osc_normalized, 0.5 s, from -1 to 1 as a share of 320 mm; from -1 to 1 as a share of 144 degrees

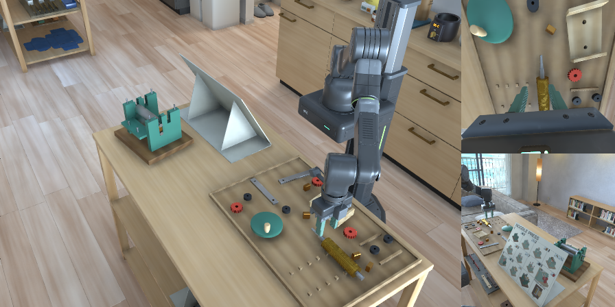R 543 471 105, 0 -1 -100, -100 -2 0, 43. Base. Camera 1235 1060 1073, -41 -66 -63, -85 53 0

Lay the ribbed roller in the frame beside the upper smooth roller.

[-0.034, 0.168, -0.041, 0.000, -0.001, -0.003, 0.22, 0.000, 0.000, 0.000]
